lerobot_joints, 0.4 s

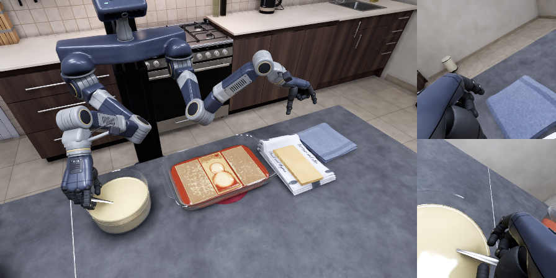R joints -30 70 46 89 -41 -89 -17, 619 -227 73, 16 2 -99, 96 -26 14, 16, tips 17 25 106, 17 69 108, 6 43 74, -10 40 66, -21 40 59. L joints -1 80 43 77 -70 -80 24, 549 539 148, 27 20 -94, -10 -97 -23, 67, tips 15 9 124, 15 -102 124, 6 -43 74, -10 -40 66, -21 -39 59. Torso joints 456. Camera 1108 -93 644, -69 30 -65, 40 92 0
{"right_j1.pos": -29.7, "right_j2.pos": 69.9, "right_j3.pos": 45.8, "right_j4.pos": 88.9, "right_j5.pos": -41.4, "right_j6.pos": -88.9, "right_j7.pos": -17.0, "right_grip.pos": 16, "right_thumb_x.pos": 17.4, "right_thumb_y.pos": 25.4, "right_thumb_z.pos": 106.4, "right_index_x.pos": 17.4, "right_index_y.pos": 68.9, "right_index_z.pos": 107.5, "right_middle_x.pos": 6.4, "right_middle_y.pos": 43.3, "right_middle_z.pos": 73.9, "right_ring_x.pos": -10.2, "right_ring_y.pos": 40.4, "right_ring_z.pos": 65.9, "right_little_x.pos": -21.4, "right_little_y.pos": 39.8, "right_little_z.pos": 58.6, "left_j1.pos": -1.2, "left_j2.pos": 79.7, "left_j3.pos": 42.7, "left_j4.pos": 76.9, "left_j5.pos": -69.9, "left_j6.pos": -79.5, "left_j7.pos": 24.5, "left_grip.pos": 70, "left_thumb_x.pos": 14.7, "left_thumb_y.pos": 9.2, "left_thumb_z.pos": 123.9, "left_index_x.pos": 15.2, "left_index_y.pos": -102.4, "left_index_z.pos": 124.5, "left_middle_x.pos": 6.0, "left_middle_y.pos": -43.3, "left_middle_z.pos": 74.3, "left_ring_x.pos": -9.7, "left_ring_y.pos": -40.2, "left_ring_z.pos": 65.7, "left_little_x.pos": -21.0, "left_little_y.pos": -39.3, "left_little_z.pos": 59.5, "t1.pos": 456.1}

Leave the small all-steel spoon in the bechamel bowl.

{"right_j1.pos": -29.6, "right_j2.pos": 70.5, "right_j3.pos": 45.4, "right_j4.pos": 88.6, "right_j5.pos": -41.7, "right_j6.pos": -89.3, "right_j7.pos": -16.9, "right_grip.pos": 19, "right_thumb_x.pos": 16.4, "right_thumb_y.pos": 22.4, "right_thumb_z.pos": 106.4, "right_index_x.pos": 16.4, "right_index_y.pos": 70.9, "right_index_z.pos": 107.5, "right_middle_x.pos": 6.4, "right_middle_y.pos": 43.4, "right_middle_z.pos": 73.4, "right_ring_x.pos": -10.2, "right_ring_y.pos": 40.4, "right_ring_z.pos": 66.1, "right_little_x.pos": -21.5, "right_little_y.pos": 38.8, "right_little_z.pos": 59.3, "left_j1.pos": -1.2, "left_j2.pos": 79.7, "left_j3.pos": 42.7, "left_j4.pos": 76.9, "left_j5.pos": -69.9, "left_j6.pos": -79.5, "left_j7.pos": 24.5, "left_grip.pos": 70, "left_thumb_x.pos": 14.8, "left_thumb_y.pos": 8.9, "left_thumb_z.pos": 124.0, "left_index_x.pos": 15.2, "left_index_y.pos": -102.4, "left_index_z.pos": 124.4, "left_middle_x.pos": 6.0, "left_middle_y.pos": -43.3, "left_middle_z.pos": 73.7, "left_ring_x.pos": -9.7, "left_ring_y.pos": -40.3, "left_ring_z.pos": 65.7, "left_little_x.pos": -20.7, "left_little_y.pos": -39.3, "left_little_z.pos": 59.5, "t1.pos": 456.1}
